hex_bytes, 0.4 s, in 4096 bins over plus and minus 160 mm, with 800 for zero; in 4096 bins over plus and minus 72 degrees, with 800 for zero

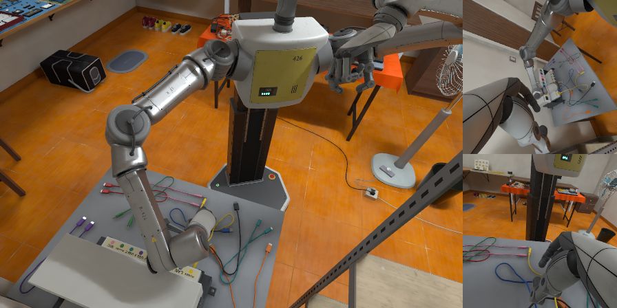R -95 794 372, -37 90 22, 58 4 81, 10, tips 17 33 123, 18 70 124, 7 47 80, -11 43 71. L 299 356 512, 11 86 -49, 99 -8 8, 17, tips 16 -28 122, 17 -74 123, 7 -47 80, -11 -44 71. Base. Camera 923, 3 76 65, 100 -4 0

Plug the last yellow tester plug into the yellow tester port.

8C89A093568F826B13E8B8008008008008008008008008008008008008017F67FD800800800D7D800800800800800800800800800800800800800800800
